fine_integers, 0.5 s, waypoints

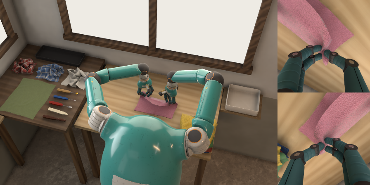R 510 -12 838, 5 5 -100, 70 71 7, 0, tips 0 -7 143, 12 10 145, -12 9 145. L 520 146 839, 4 -5 -100, -60 80 -7, 2, tips 0 8 143, 12 -12 145, -12 -9 145. Base. Camera -783 -255 2407, 63 21 -75, 30 -95 -2
50956,-1207,83758,11718,28822,1059,0,0,-659,14277,1151,967,14509,-1152,872,14501,52014,14601,83926,-9917,29525,-995,218,0,847,14258,1152,-1230,14524,-1151,-931,14478,0,0,0

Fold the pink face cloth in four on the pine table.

48123,-962,80950,11857,28778,1061,0,0,917,13438,1151,-472,13862,-1151,-593,13812,49405,14870,81024,-9885,29562,-987,0,0,-715,13432,1152,268,13891,-1152,282,13951,-6,10,2
